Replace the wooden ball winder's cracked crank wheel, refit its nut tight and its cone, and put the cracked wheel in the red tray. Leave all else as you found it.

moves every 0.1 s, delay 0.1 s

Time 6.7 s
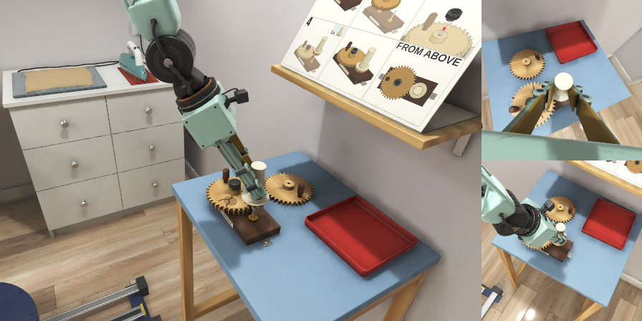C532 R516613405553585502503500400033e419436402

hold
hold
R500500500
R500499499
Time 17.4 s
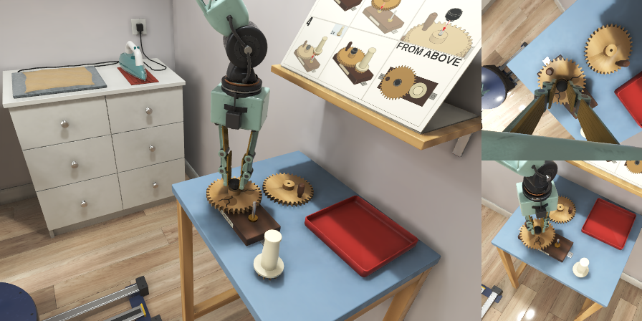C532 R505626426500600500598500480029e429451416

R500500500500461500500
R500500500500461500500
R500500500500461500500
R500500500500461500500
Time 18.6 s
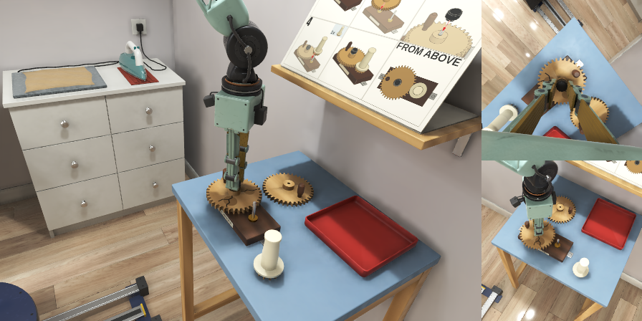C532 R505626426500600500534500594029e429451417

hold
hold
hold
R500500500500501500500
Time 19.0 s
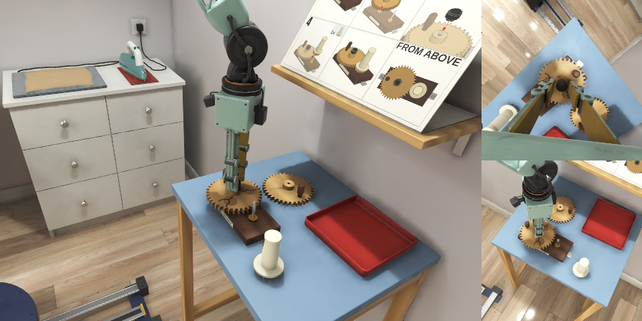C532 R505626426500600500534500594039e429451417

R500500500500509500500
R500500500500520500500
R500500500500530500500
R500500500500537500500
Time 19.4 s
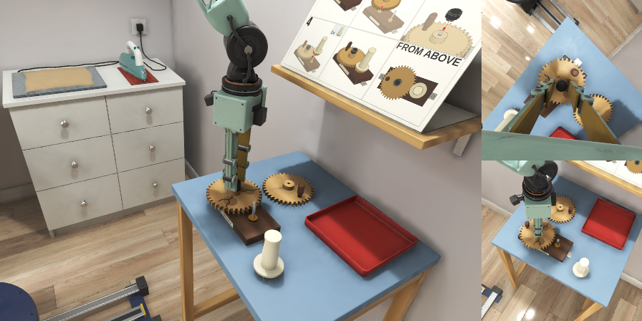C532 R505626426500600500548500588039e429451417

R500500500500540500500
R500500500500541500500
R500500500500541500500
R500500500500541500500
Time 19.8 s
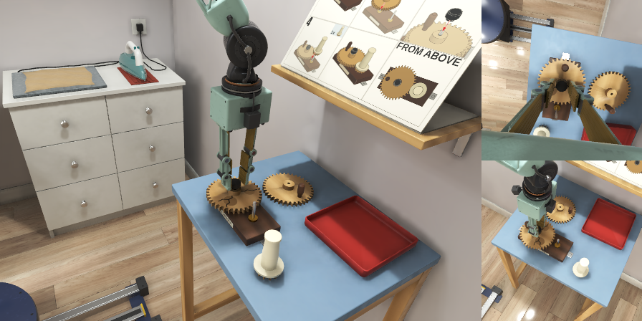C532 R505626426500600500589500546039e429451416

R500500500500540500500
R500501500500540500500
R500500500500540500500
R500500500500541500500
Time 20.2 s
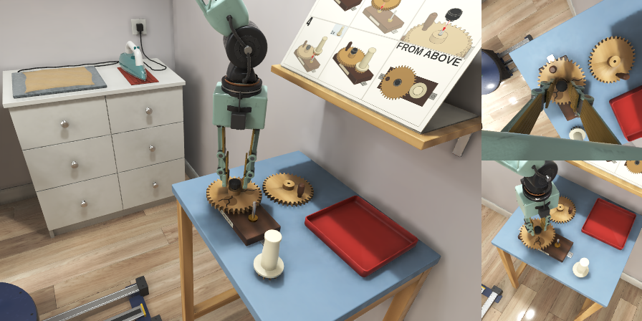C532 R505626426500600500599500485039e429451416

R500500500500541500500
R500500500500540500500
R500500500500540500500
R500500500500541500500
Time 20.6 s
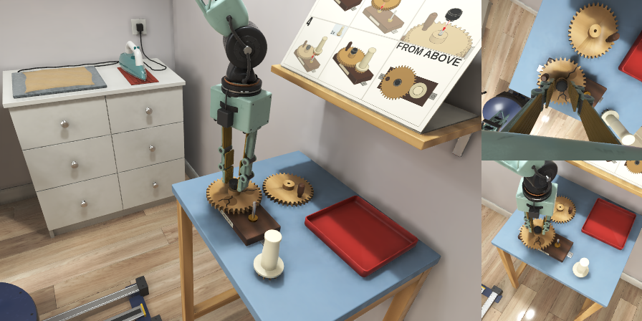C532 R505626426500600500572500430039e429451416

R500500500500541500500
R500500500500540500500
R500500500500540500500
R500500500500541500500
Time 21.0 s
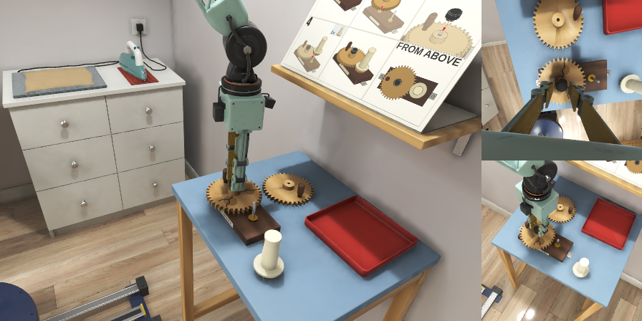C532 R505626426500600500518500402039e429451417

R500500500500541500500
R500500500500540500500
R500500500500540500500
R500500500501541500500
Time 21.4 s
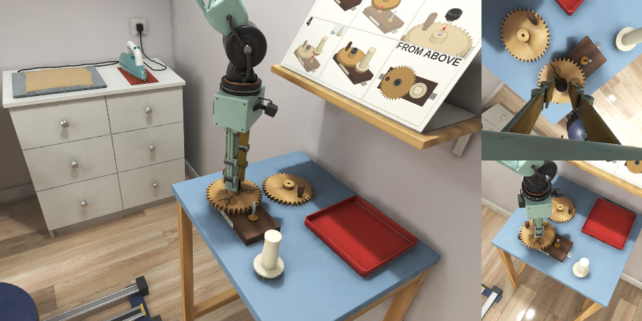C532 R505626426500600500457500410039e429451417

R500500500501541500500
R500500500500540500500
R500500501500540500500
R500500500500541500500
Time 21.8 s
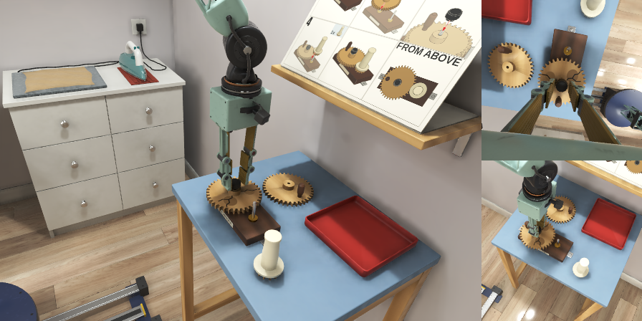C532 R505626426500600500412500452039e429451416

R500500499500541500500
R500500500500539500500
R500500500500533500500
R500500500500524500500
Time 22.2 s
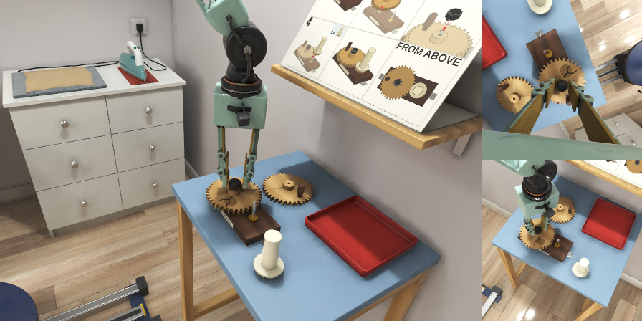C532 R505626426500600500401500512039e429451417

R500500500500513500500
hold
hold
R500500500500499500481
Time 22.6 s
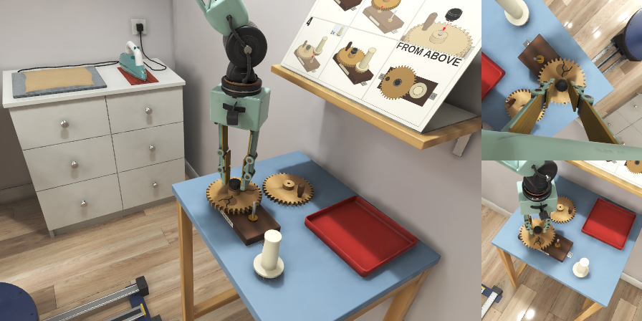C532 R505626426500600500406500535039e429451417

hold
hold
hold
hold
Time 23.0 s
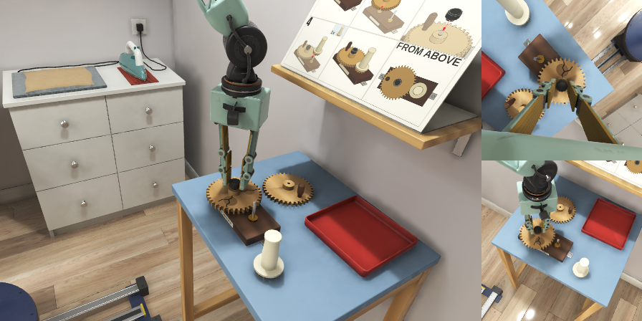C532 R505626426500600500406500534030e429451417

hold
R500500500500499500500
R500500500500491500500
R500500500500480500500
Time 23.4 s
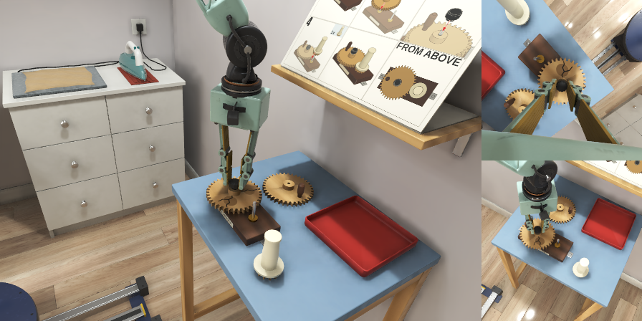C532 R505626426500600500406500534029e429451417

R500500500500470500500
R500500500500463500500
R500500500500460500500
R500500500500459500500
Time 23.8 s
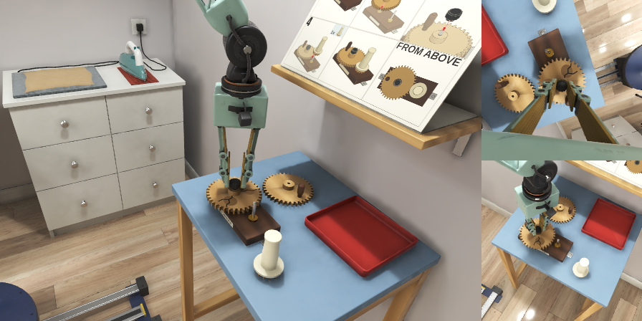C532 R505626426500600500400500492029e429451416

R500500500500459500500
R500500500500460500500
R500500500500460500500
R500500500500460500500
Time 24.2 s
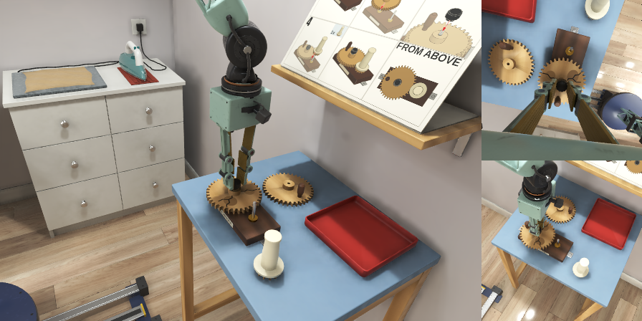C532 R505626426500600500424500435029e429451416

R500500500500459500500
R500500500500460500500
R500500500500460500500
R500500500500459500500
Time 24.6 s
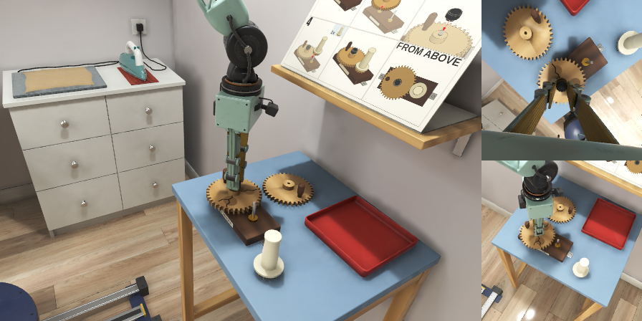C532 R505626426500600500476500403029e429451416

R500500500500459500500
R500500500500459500500
R500500500500459500500
R500500500500460500500
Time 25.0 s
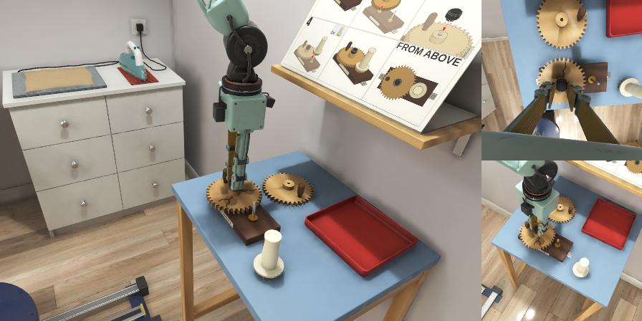C532 R505625426500600500538500407029e429451416

R500500500500460500500
R500500500500459500500
R500500500500459500500
R500500500500460500500
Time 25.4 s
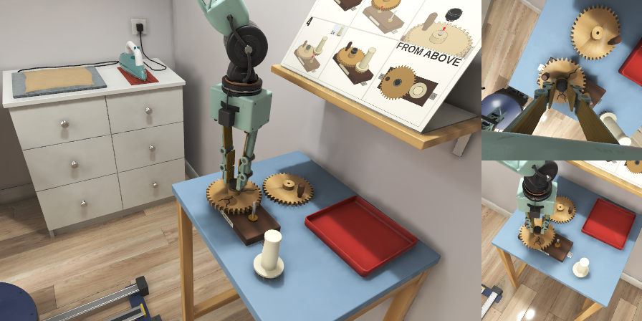C532 R505625426500600500585500447029e429451416

R500500500500460500500
R500500500500459500500
R500500500500459500500
R500500500500459500500
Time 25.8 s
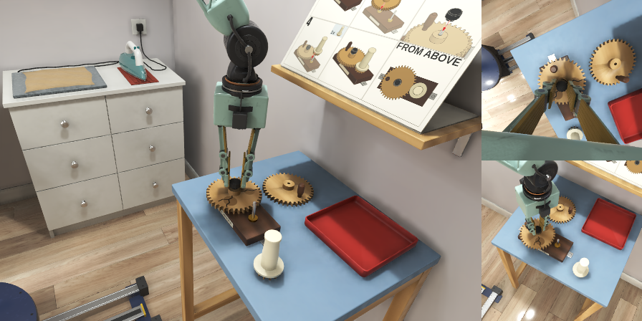C532 R505625426500600500600500506029e429451417

R500500500500460500500
R500500500500460500500
R500500500500459500500
R500500500500460500500
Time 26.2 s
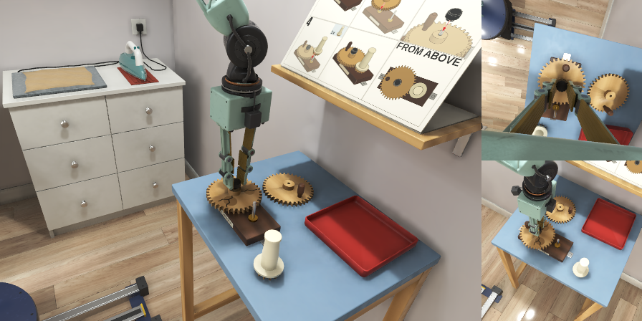C532 R505625426500600500578500563029e429451417

R500500500500467500500
R500500500500476500500
R500500500500487500500
hold
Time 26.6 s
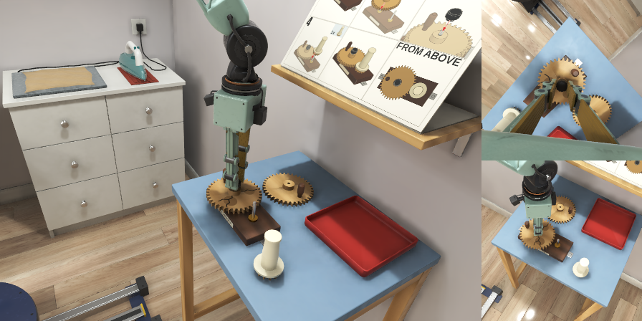C532 R505625426500600500537500593029e429451417

hold
R500500500500500500510
hold
hold
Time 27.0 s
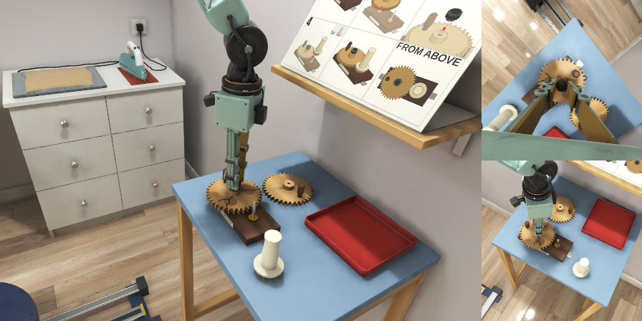C532 R505625426500600500534500594029e429451417

hold
R500500500500502500500
R500500500500510500500
R500500500500519500500
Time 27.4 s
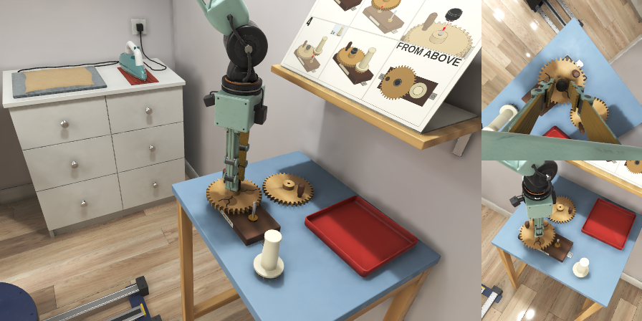C532 R505625426500600500535500594039e429451417

R500500500500530500500
R500500500500537500500
R500500500500540500500
R500500500500541500500
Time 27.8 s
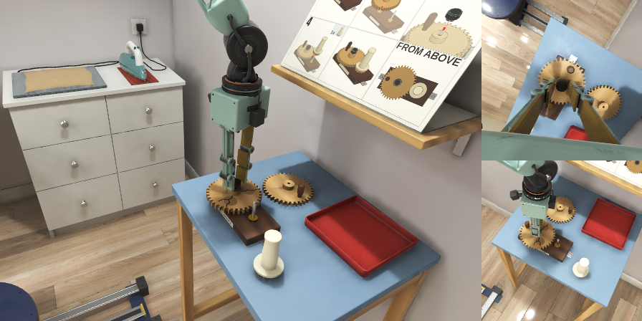C532 R505625426500600500570500571039e429451417

R500500500500541500500
R500500500500541500500
R500500500500540500500
R500500500500540500500
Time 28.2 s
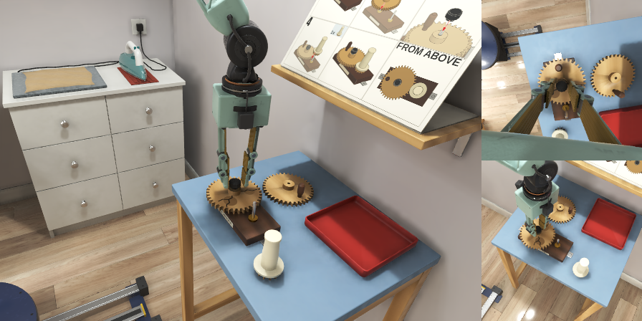C532 R505625426500600500599500516039e429451417

R500500500500541500500
R500500500500541500500
R500500500500540500500
R500500500500540500500
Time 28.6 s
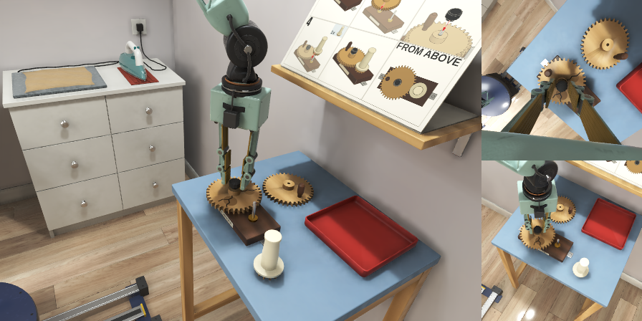C532 R505625426500600500589500455039e429451416

R500500500500540500500
R500500500500540500500
R500500500500540500500
R500500500500541500500
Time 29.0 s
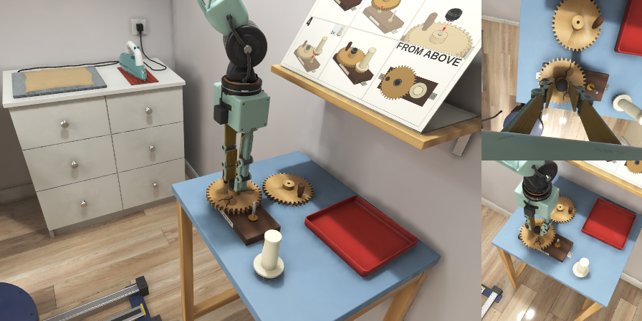C532 R505625426500600500547500412039e428451416

R500500500500541500500
R500500500500541500500
R500500500500540500500
R500501500500540500500
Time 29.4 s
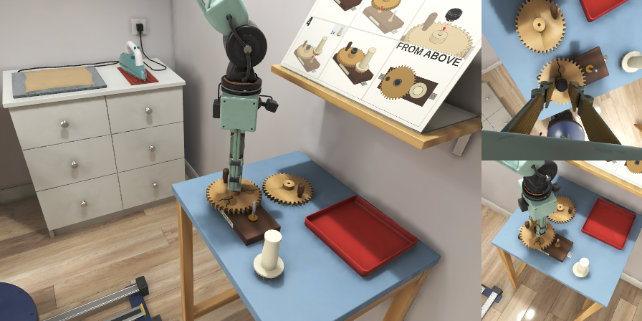C532 R505625426500600500486500401039e428451417

R500501500500541500500
R500500500500541500500
R500499500500540500500
R500500500500540500500
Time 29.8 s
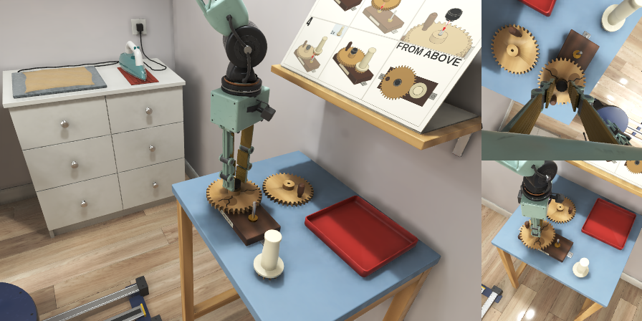C532 R505626426500600500431500428039e429451417

R500500500500540500500
R500500500500540500500
R500500500500541500500
R500500500500540500500
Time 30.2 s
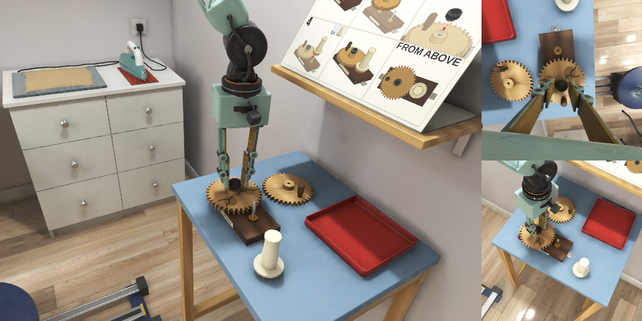C532 R505625426500600500402500481039e429451417

R500500500500533500500
R500500500500524500500
R500500500500512500500
R500500500500503500500
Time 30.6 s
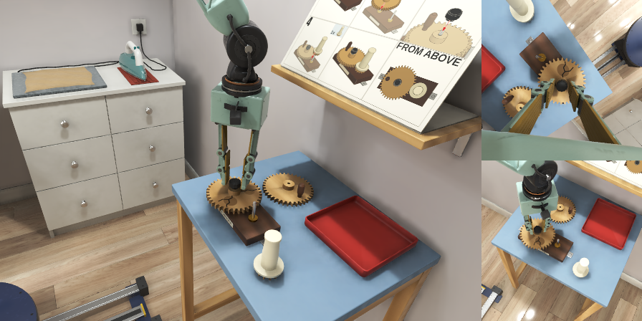C532 R505625426500600500405500531039e429451417

hold
R500500500500500500481
hold
hold
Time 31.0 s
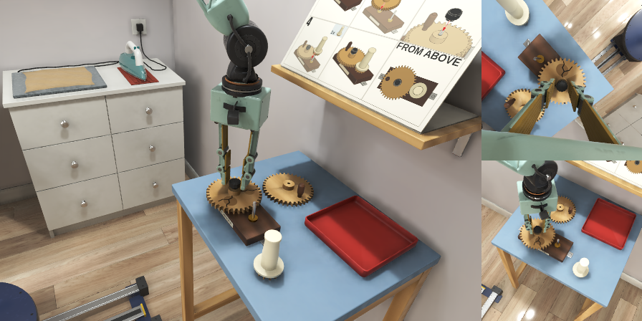C532 R505625426500600500406500535038e429451417

hold
hold
hold
R500500500500498500500
R500500500500490500500
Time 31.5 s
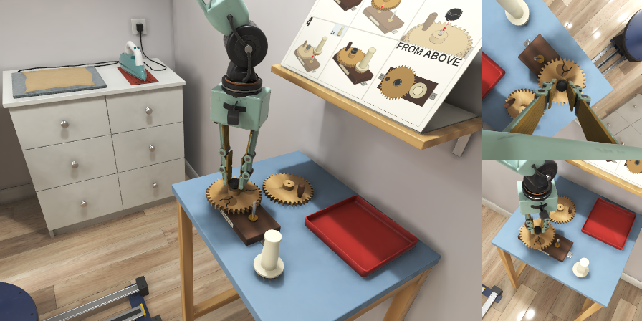C532 R505625426500600500406500534029e429451417

R500500500500481500500
R500500500500471500500
R500500500500463500500
R500500500500460500500
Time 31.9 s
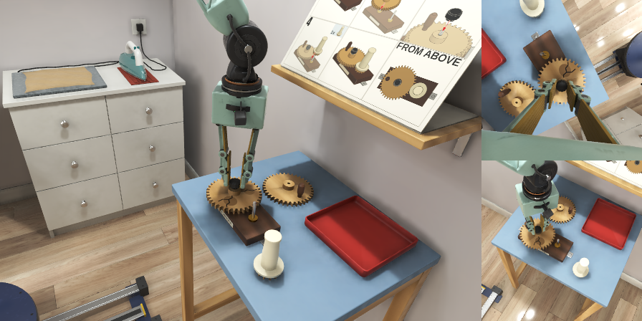C532 R505625426500600500400500507029e429451417

R500500500500459500500
R500500500500459500500
R500500500500459500500
R500500500500460500500
